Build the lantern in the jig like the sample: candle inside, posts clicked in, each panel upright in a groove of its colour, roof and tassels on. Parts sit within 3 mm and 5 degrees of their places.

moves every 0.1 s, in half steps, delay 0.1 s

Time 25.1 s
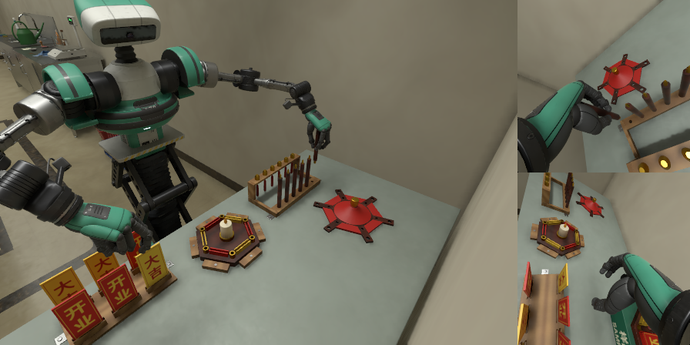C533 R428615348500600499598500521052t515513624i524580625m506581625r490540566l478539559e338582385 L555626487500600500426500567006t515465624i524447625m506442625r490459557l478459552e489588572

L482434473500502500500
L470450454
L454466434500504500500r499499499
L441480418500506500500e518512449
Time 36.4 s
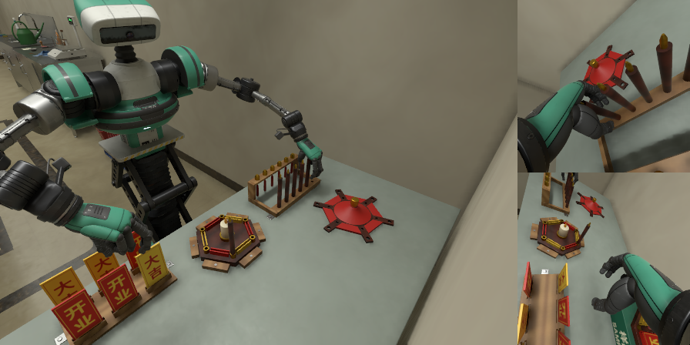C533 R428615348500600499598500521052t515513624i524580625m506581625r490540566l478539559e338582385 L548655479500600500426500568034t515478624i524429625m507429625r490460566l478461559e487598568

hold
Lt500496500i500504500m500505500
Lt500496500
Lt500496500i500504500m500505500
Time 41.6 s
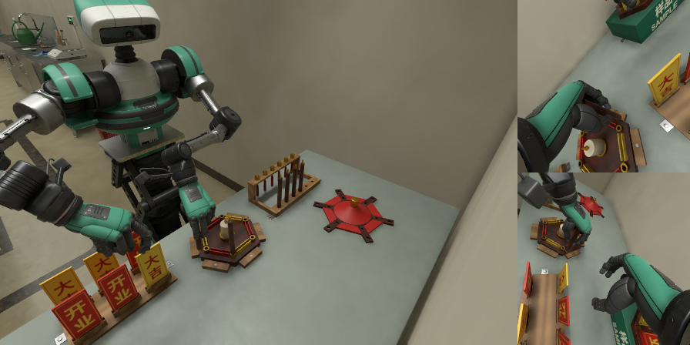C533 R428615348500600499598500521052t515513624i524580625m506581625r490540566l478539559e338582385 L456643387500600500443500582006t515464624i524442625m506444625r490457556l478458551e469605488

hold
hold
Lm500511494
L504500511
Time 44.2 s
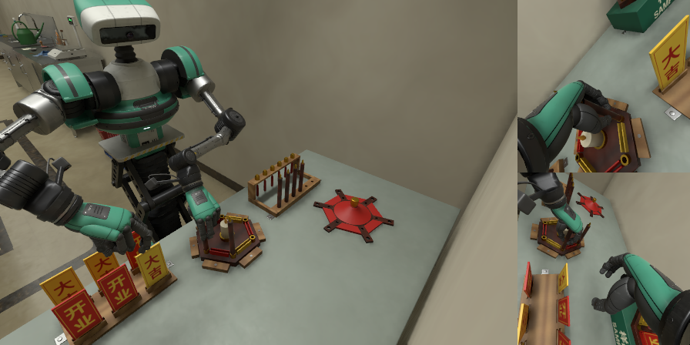C533 R428615348500600499598500521052t515513624i524580625m506581625r490540566l478539559e338582385 L459651393504600498444504582007t514466624i524443625m506445624r490457556l478458551e472610496

L501538502t504479493m500508497
L501534502
L501524502
L500512502
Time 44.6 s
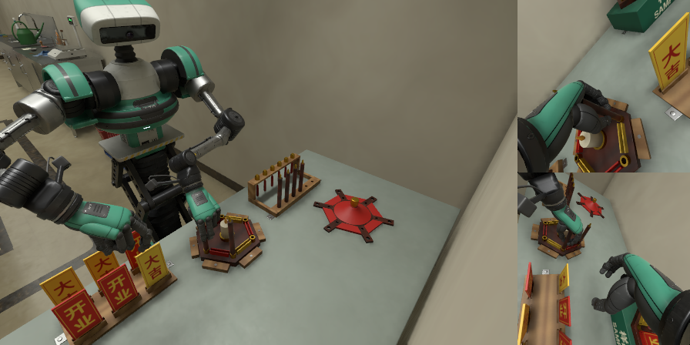C533 R428615349501600499598500521052t515513624i524580625m506581625r490540566l478539559e338582385 L459652393505600497444505582006t513466624i524443625m506445624r490457556l478458551e472610496

L500502502
L500496502
L500494502
hold
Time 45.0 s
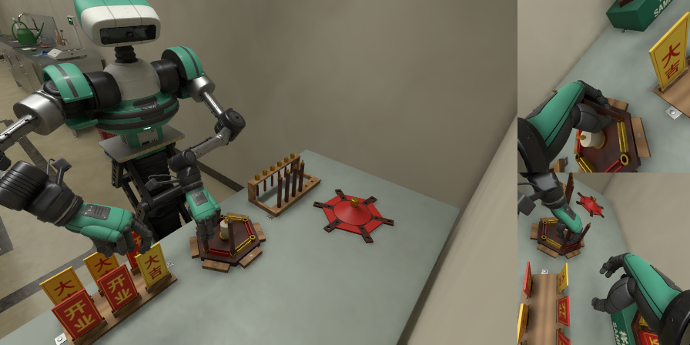C533 R428616348500600499598500521052t515513624i524580625m506581625r490540566l478539559e338582385 L459651394504600499443503582007t514465624i524442625m507444625r490457556l478458551e472610496

hold
L500498500t501490497i499504499m499505498
L500502500t500500499i500501500m500501500
Lt500501500i500499500m500499500
L500500500t500501500i500498500m501498500
L500488502t500501500i500497500m500497500
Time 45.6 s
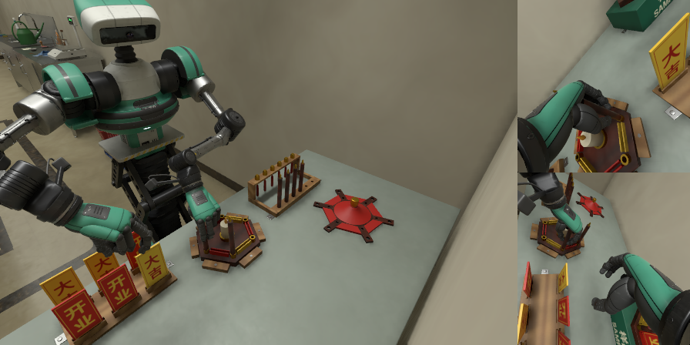C533 R428615348500600499598500521052t515513624i524580625m506581625r490540566l478539559e338582385 L459651394504600499443504582009t514467624i524442625m506444625r490457556l478458551e472610496

L500470502t500502500i500497500m500497500e509486496
L500444500t501507500i500492500m500490500r500501504l500500502e514476493
L500426500t501510500i500489500m500487500l500501503
L500418500i500492500m500490500r500502507l501503504
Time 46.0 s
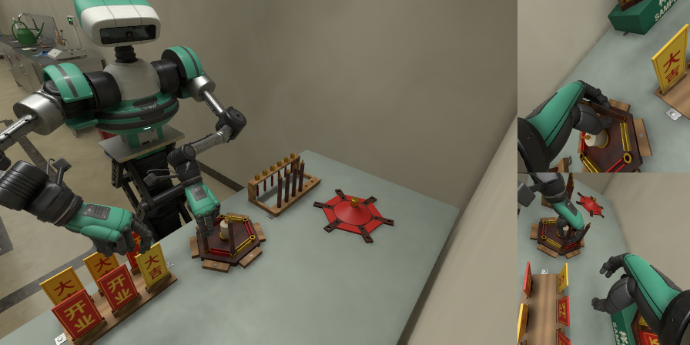C533 R428615348500600499598500521052t515513624i524580625m506581625r490540566l478539559e338582385 L459645394504600499443504582017t514470625i524437625m507439625r490457556l478458551e473608495

L500420502r500500504l501502505
L503436505r500499503l500500503
L510454511r500500502l500500503
L529474527r500500502
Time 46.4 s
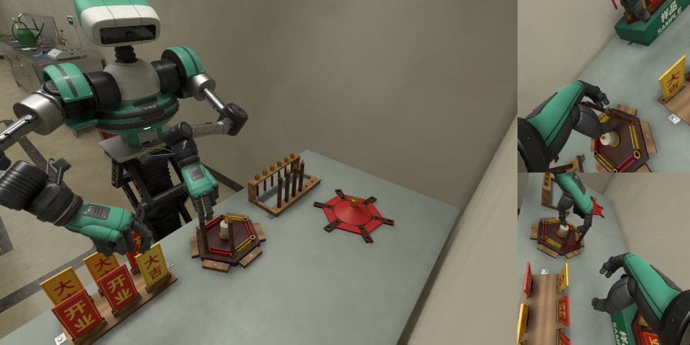C533 R428615348500600499598500521052t515513624i524580625m506581625r490540566l478539559e338582385 L459630394504600498443504582033t514478624i524429625m507429625r490458563l478461557e475603493

L549482546500498500500l501501502
L569490565501494502500r500501501e545502564
L579492576501494502500r500501501e548500577
L584494579500494502500e544500584
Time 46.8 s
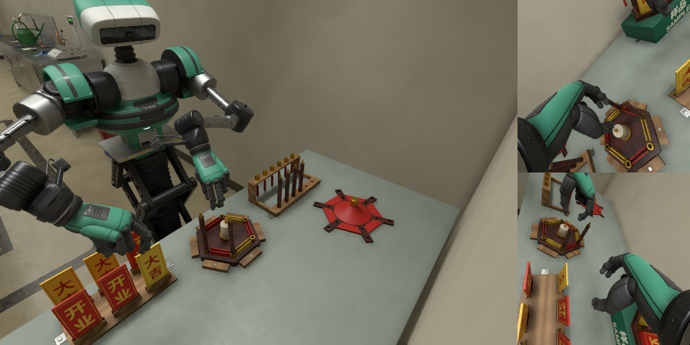C533 R428615348500600499598500521052t515513624i524580625m506581625r490540566l478539559e338582385 L468625403504600499442503581034t514478624i524429625m507429625r490459565l479461559e481602501

L586496582500494500500r500501501
L586498582502492500500
L584498581501492502500
L584500579501492502500
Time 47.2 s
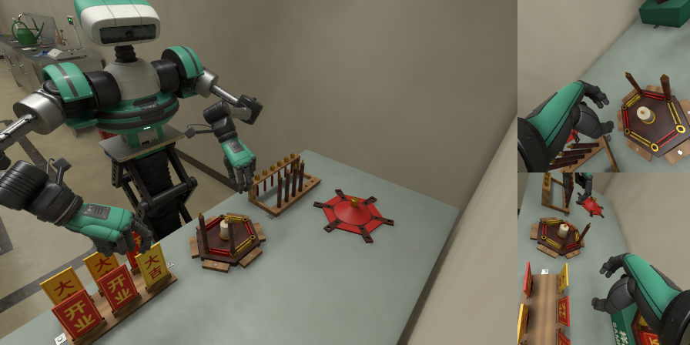C533 R428615348500600499598500521052t515513624i524580625m506581625r490540566l478539559e338582385 L486624419503600499438503578034t514478624i524429625m507429625r490460566l479461559e490603519

L584502581501492502500
L584504581502492500500e515482586
L584504581502492500500
L586504580500492502500
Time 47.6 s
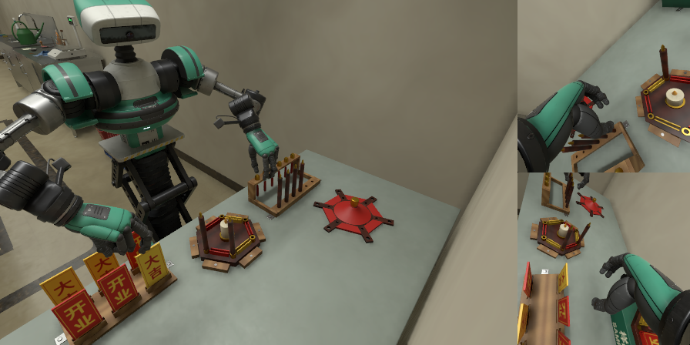C533 R428615348500600499598500521052t515513624i524580625m506581625r490540566l478539559e338582385 L504625436502600499434502575034t514478624i524429625m507429625r490460566l479461559e493601537

L584506579500492502500
L584510581502492500500
L584512581502494500500
L582516579500494502500
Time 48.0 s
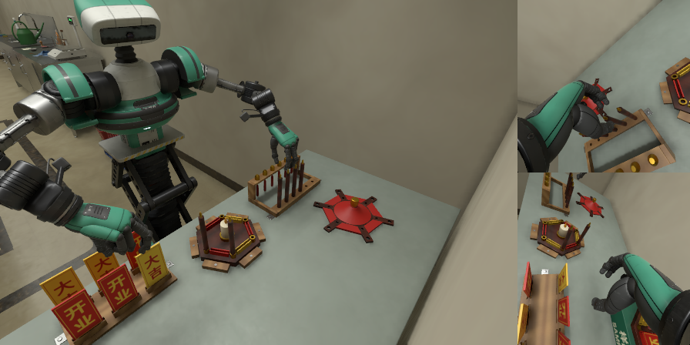C533 R428615348500600499598500521052t515513624i524580625m506581625r490540566l478539559e338582385 L522626453501600500429501571034t514478624i524429625m507429625r490460566l479461559e493597553

L579520574500494502500
L562528560
L542534541500498500500
L520550519e495498513
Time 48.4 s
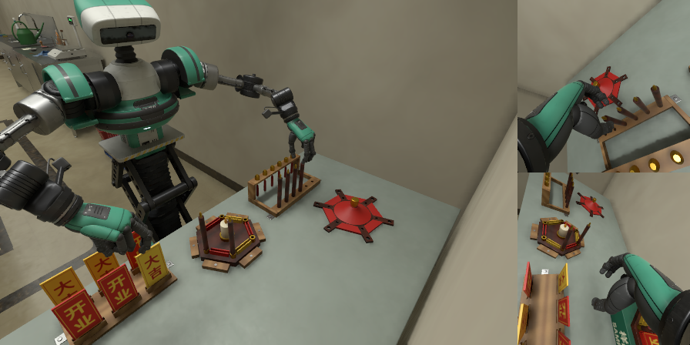C533 R428615348500600499598500521052t515513624i524580625m506581625r490540566l478539559e338582385 L537631468500600500427500568034t514478624i524429625m507429625r490460566l479461559e491592565

L507564506
L500580500
L500586500
L500566500
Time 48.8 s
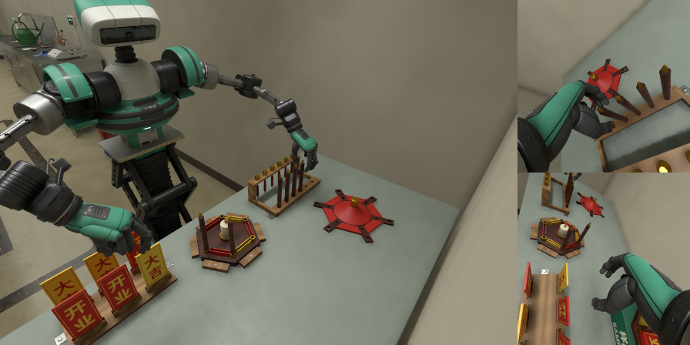C533 R428615348500600499598500521052t515513624i524580625m506581625r490540566l478539559e338582385 L540644471500600500427500568034t514478624i524429625m507429625r490460566l479461559e490594566

L500540500
L498520500
L498514500
hold
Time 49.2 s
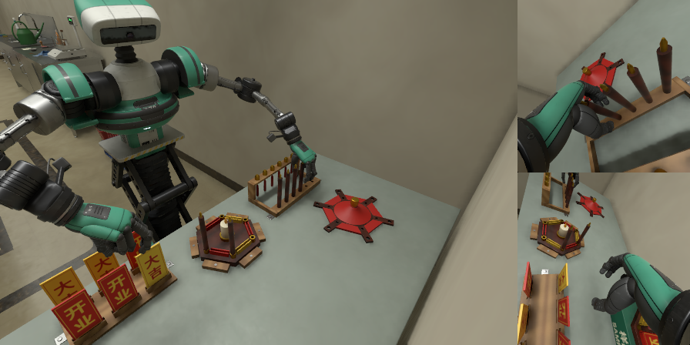C533 R428615348500600499598500521052t515513624i524580625m506581625r490540566l478539559e338582385 L540654471500600500427500568034t514478624i524429625m507429625r490460566l479461559e489597565

hold
hold
Lt501494500i499505500m500505500
hold
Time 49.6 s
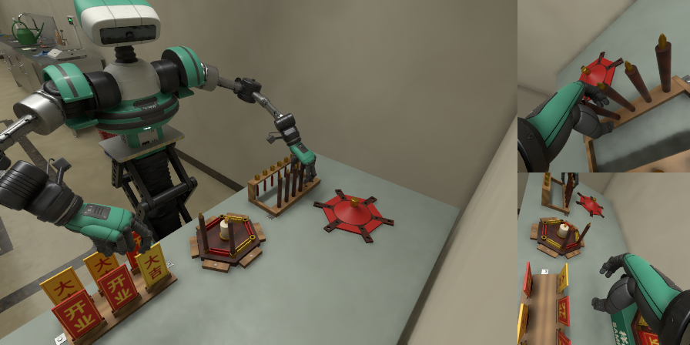C533 R428615348500600499598500521052t515513624i524580625m506581625r490540566l478539559e338582385 L540655471500600500427500568034t514478625i524429625m507429625r490460566l479461559e489598565

Li500505500m500505500
Lt500495500i500505500m500505500
Lt500496500i500505500m500505500
Lt500496500i500505500m500505500
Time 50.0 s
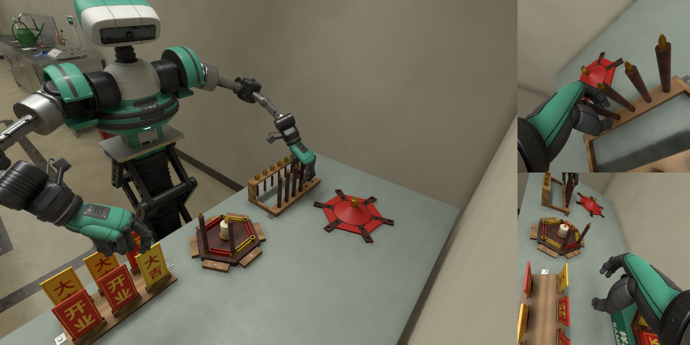C533 R428615348500600499598500521052t515513624i524580625m506581625r490540566l478539559e338582385 L540655470500600500427500568020t515471625i524436626m507436625r490460566l479461559e489598565

Lt500495500i500506500m500505500
Lt500495500i500506500m500505500
Lt500495500i500506500m500505500
Lt500498499i500502499m500501499
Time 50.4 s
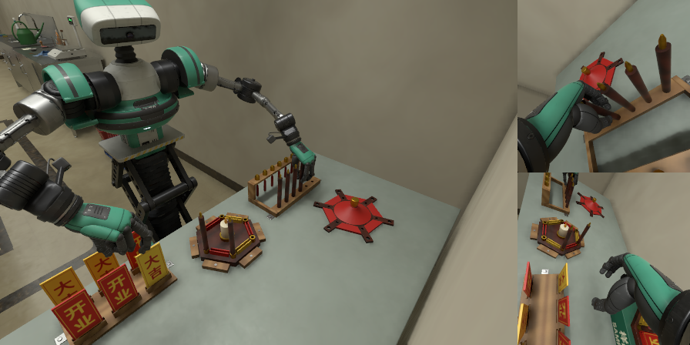C533 R428615348500600499598500521052t515513624i524580625m506581625r490540566l478539559e338582385 L540655470500600500427500568010t515467625i524442626m507441626r490460566l479461559e489598565

Lt500491497i499504498m499504498r500500499
Lt501483494i498506497m499507496r500500497l500499498
Lt502479492i498509496m499510495l501500497
Lr500500497l501499497
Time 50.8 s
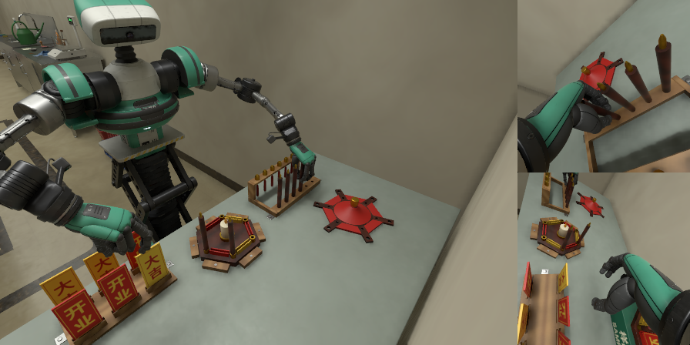C533 R428615348500600499598500521052t515513624i524580625m506581625r490540566l478539559e338582385 L540655471500600500427500568008t515465624i524443625m506441625r490460564l479461558e489598565

L500492500i498509497r500500497l501499497
L500480500r500500497
L500462500r500500497l500500498
L500448502r500500497l500500498
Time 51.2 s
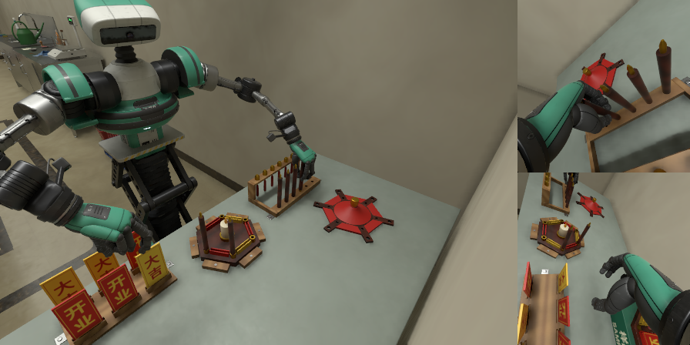C533 R428615348500600499598500521052t515513624i524580625m506581625r490540566l478539559e338582385 L540652470500600500427500568007t515464624i523443625m506442625r490460561l479460555e489597565

L500426502
L500404502i498510496r500499497l500499498
L497390497
L494388492502502500500
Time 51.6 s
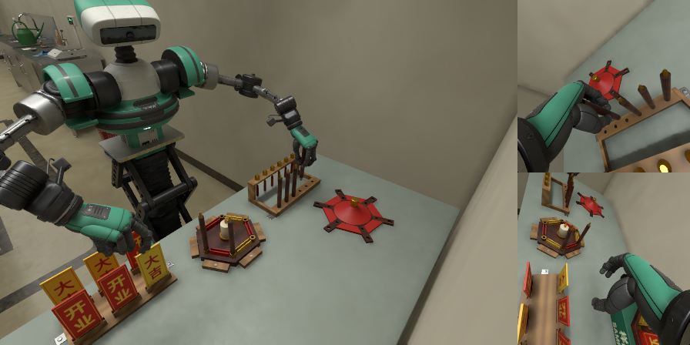C533 R428615348500600499598500521052t515513624i524580625m506581625r490540566l478539559e338582385 L540636471500600500427500568006t516464624i523443625m506442625r490460558l479460552e490593566

L486398480502504500500
L479412466500504500500r500499499l500499499
L468432451500504500500
L457450437500506500500e518500441
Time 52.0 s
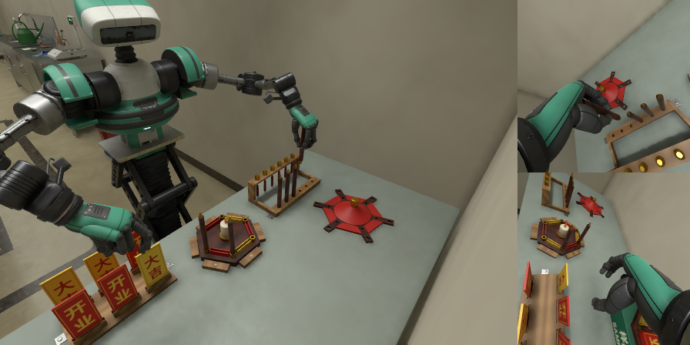C533 R428615348500600499598500521052t515513624i524580625m506581625r490540566l478539559e338582385 L537616466500600500428500570006t516464624i523444625m506442625r490459557l478459551e493590562

L448470422500508500500t500482494r499498499e516504432
L443486411500508500500e512510423
L440504406500508500500
L438514405500508500500
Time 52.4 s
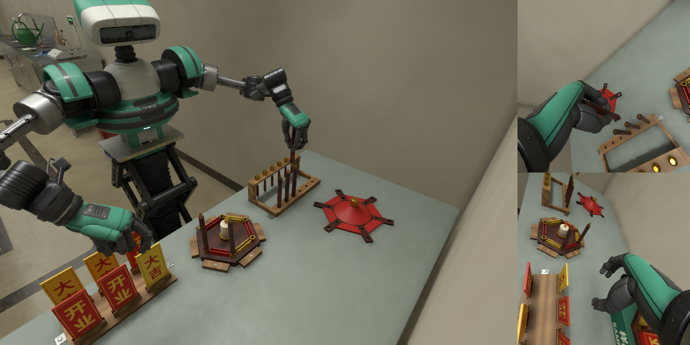C533 R428615348500600499598500521052t515513624i524580625m506581625r490540566l478539559e338582385 L526610449500600500432500573006t515464624i523444625m506442625r490457556l478458551e496591548

L439526408500508500500
L441534410500508500500
L442542413500508500500
L444548415498508500500
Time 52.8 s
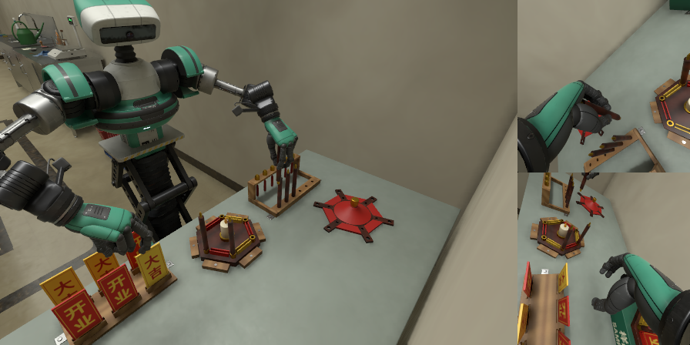C533 R428615348500600499598500521052t515513624i524580625m506581625r490540566l478539559e338582385 L513616430500600501436499577006t515464624i523444625m506442625r490457556l478458551e495595531

L445556417498508500500
L447562420498506500500e477518439
L453568427500506500500
L459572437500506500500
